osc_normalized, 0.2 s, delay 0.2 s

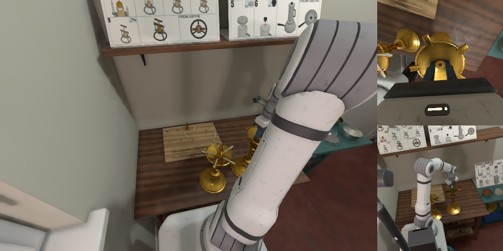R 387 -282 304, 0 1 -100, 33 -94 -1, 25. Base. Camera 3 134 823, 69 -14 -71, -19 -98 0

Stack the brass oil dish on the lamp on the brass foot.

[-0.004, 0.000, -0.038, 0.000, 0.000, 0.000, 0.81, 0.000, 0.000, 0.000]
